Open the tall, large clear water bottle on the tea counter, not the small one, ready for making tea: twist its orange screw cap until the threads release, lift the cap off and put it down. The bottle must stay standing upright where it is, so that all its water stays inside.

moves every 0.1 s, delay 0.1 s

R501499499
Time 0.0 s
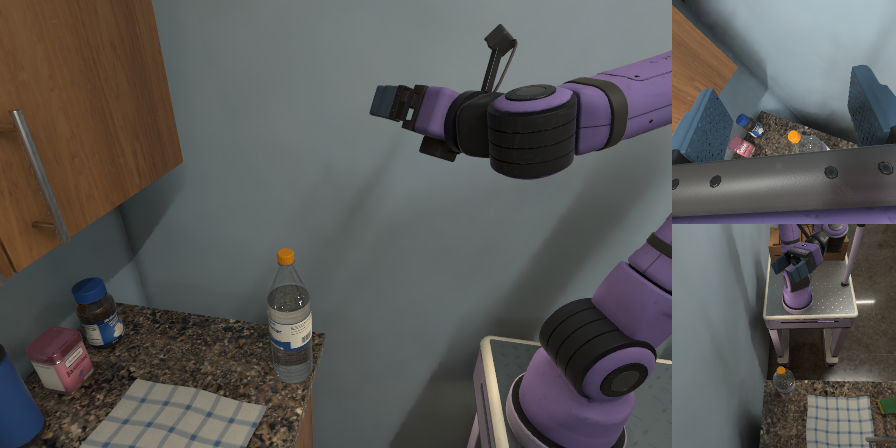C529 R522533391454511588584537539094e646513369

R498504500496500501500
R494511502490499503500
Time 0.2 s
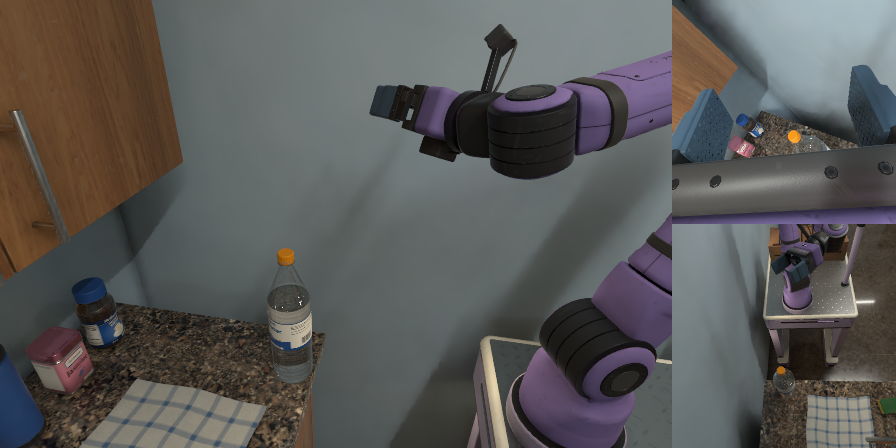C529 R522533390454512588584538539094e646513369

R487522504479500505500
R479533505467501508500
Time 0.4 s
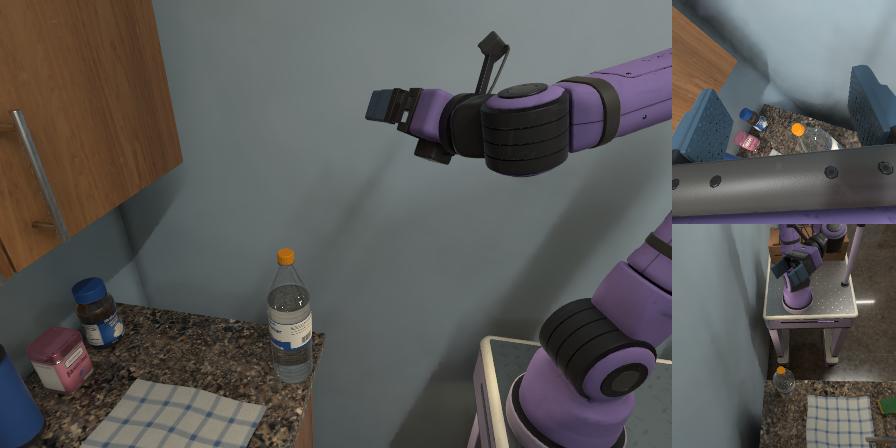C529 R520537391453519586583544535094e645513369

R473541505459504512500
R472543506455509514500
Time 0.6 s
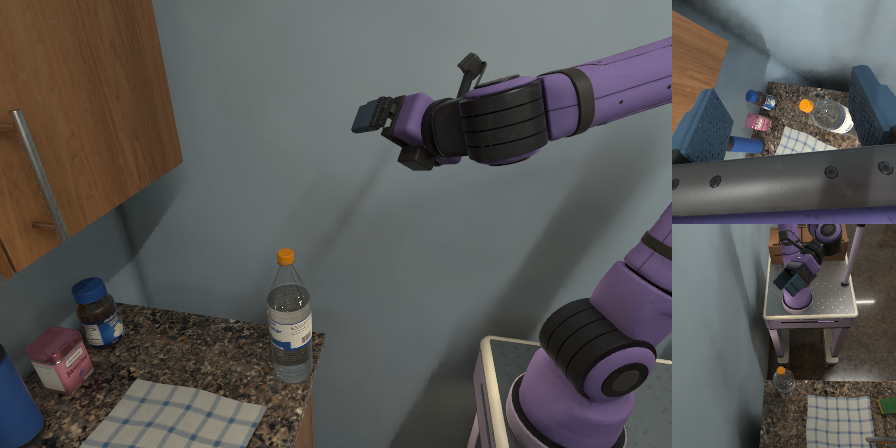C529 R515545393452538579579558520094e641511370

R473543505454515513500
R474540504454520513500
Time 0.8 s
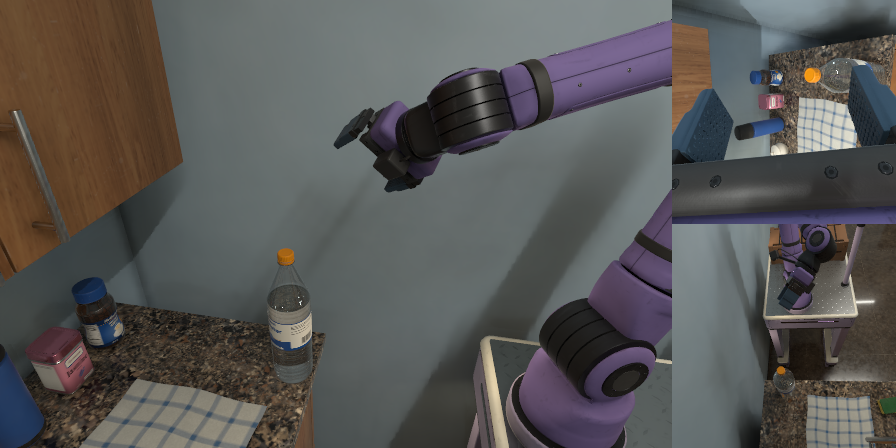C529 R509555394453558567572569491094e636510371

R475538504456525512500
R477535504458529510500
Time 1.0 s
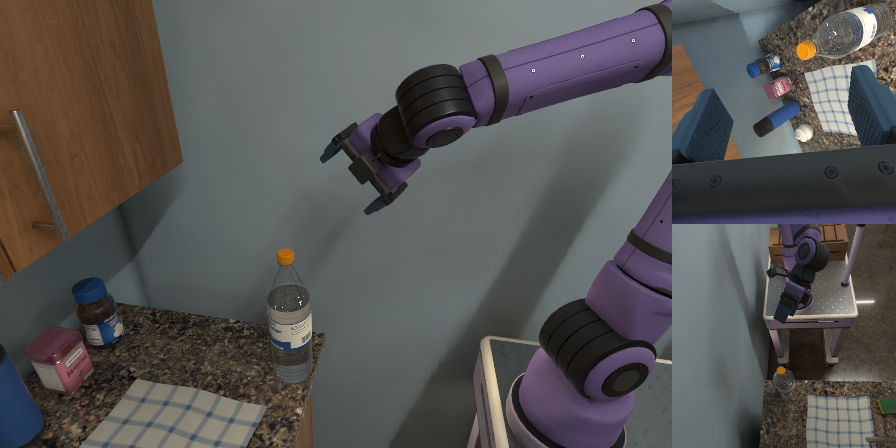C529 R503563395456574552560567456094e629508370

R478532504461534509500
R479529504464538508500
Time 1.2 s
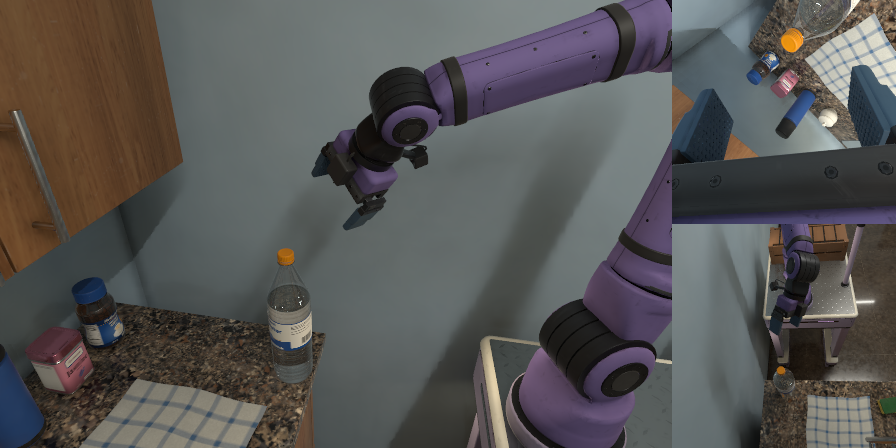C529 R497571396460584537541552425094e620506370

R481527503467541506500
R482525503469543505500
